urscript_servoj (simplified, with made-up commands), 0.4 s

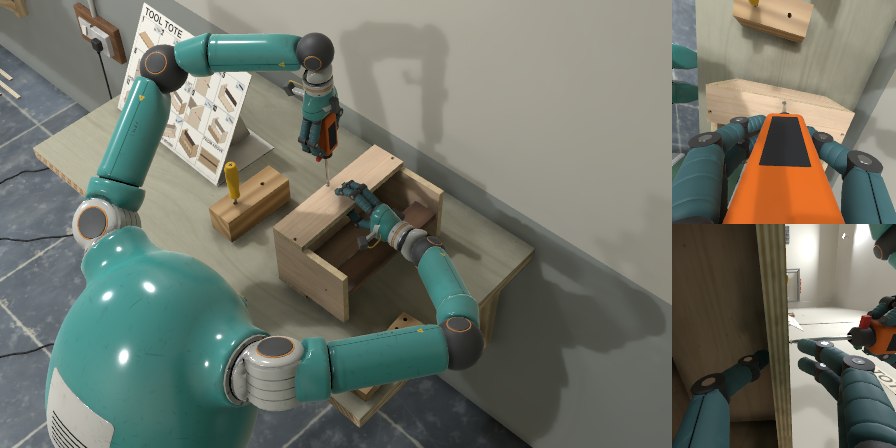R joints 93 59 -84 92 20 40 59, 522 35 175, -2 100 1, 0 -1 100, 29, tips 0 -24 146, 12 23 146, -12 23 146. L joints 146 51 -98 78 -55 94 64, 517 85 316, 3 -2 -100, 98 17 2, 35, tips 0 27 144, 12 -26 146, -12 -25 145. Torso joints 417. Base. Camera -410 -891 1605, 46 47 -76, 69 -72 -3
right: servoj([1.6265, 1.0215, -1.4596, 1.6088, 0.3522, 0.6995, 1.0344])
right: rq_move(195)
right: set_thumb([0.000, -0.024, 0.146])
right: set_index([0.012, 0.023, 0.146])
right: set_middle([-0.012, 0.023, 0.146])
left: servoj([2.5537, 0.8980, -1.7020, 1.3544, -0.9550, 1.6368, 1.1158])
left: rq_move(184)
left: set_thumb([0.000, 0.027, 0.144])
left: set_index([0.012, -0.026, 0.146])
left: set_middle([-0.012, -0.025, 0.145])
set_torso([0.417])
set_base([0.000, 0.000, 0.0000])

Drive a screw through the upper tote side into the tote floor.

right: servoj([1.6314, 1.0197, -1.4606, 1.6022, 0.3515, 0.7030, 1.0391])
left: servoj([2.5259, 0.8948, -1.7108, 1.3693, -0.9597, 1.6161, 1.1062])
left: rq_move(215)
left: set_thumb([0.000, -0.010, 0.127])
left: set_index([0.012, 0.003, 0.135])
left: set_middle([-0.012, 0.003, 0.135])
set_torso([0.416])
